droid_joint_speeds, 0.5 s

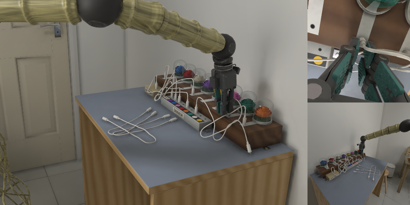R joints 95 28 60 59 -73 -62 15, 998 -263 104, 13 3 -99, 21 -98 0, 11. Torso joints 719. Base. Camera 461 -1413 591, 22 91 -35, 97 -22 1

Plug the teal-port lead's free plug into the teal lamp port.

[0.01, 0.06, -0.03, 0.12, -0.08, 0.18, 0.09, 1.00, 0.000, 0.000, 0.000, 0.000]
